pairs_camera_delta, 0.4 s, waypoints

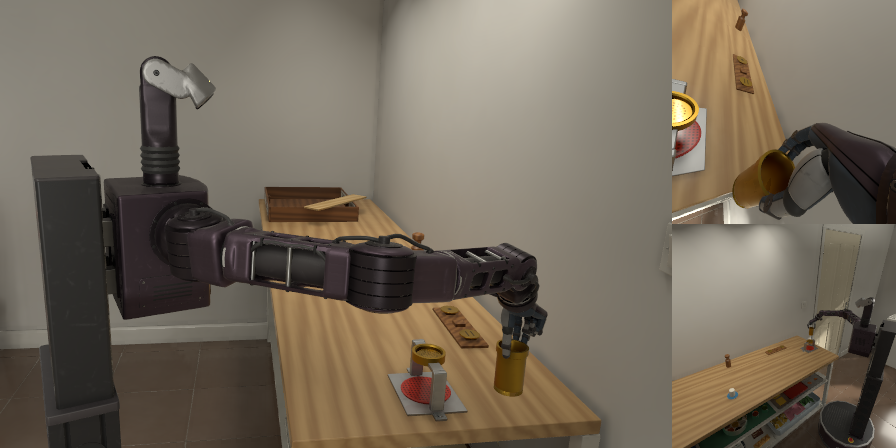R 323 220 1018, -4 97 24, 62 -17 77, 50, tips 13 7 105, 20 70 105, 5 69 105, -9 35 47, -18 35 42. Base. Camera 627, 4 -97 -25

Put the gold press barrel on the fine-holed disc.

position x=-48 y=-36 z=+36 rotation rx=+1.1 ry=-25.4 rz=-6.1 grip=-15 thumb thumb_x=+1 thumb_y=+20 thumb_z=-2 index index_x=-1 index_y=-11 index_z=-1 middle middle_x=+0 middle_y=-9 middle_z=-2 ring ring_x=+0 ring_y=+0 ring_z=+0 little little_x=+0 little_y=+0 little_z=+0
